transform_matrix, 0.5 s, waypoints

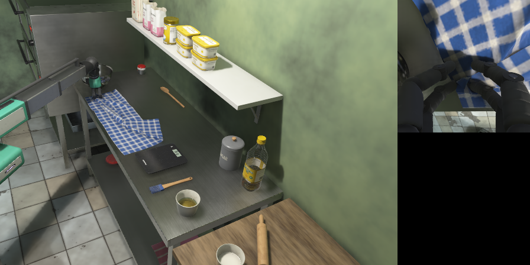R 85 954 21, -7 25 -97, 49 -84 -24, 22, tips 18 -20 147, 18 19 147, -18 18 146, -18 -20 147. Camera 1059 -688 1039, -15 81 -56, 97 24 9
matrix: 0.868 0.493 -0.066 0.085 0.493 -0.835 0.245 0.954 0.066 -0.245 -0.967 0.021; gripper: 0.022; thumb: 0.018 -0.020 0.147; index: 0.018 0.019 0.147; middle: -0.018 0.018 0.146; ring: -0.018 -0.020 0.147

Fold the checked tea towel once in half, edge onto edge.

matrix: 0.868 0.493 -0.064 0.086 0.492 -0.835 0.246 0.961 0.068 -0.245 -0.967 0.021; gripper: 0.024; index: 0.018 0.020 0.147; middle: -0.018 0.027 0.148
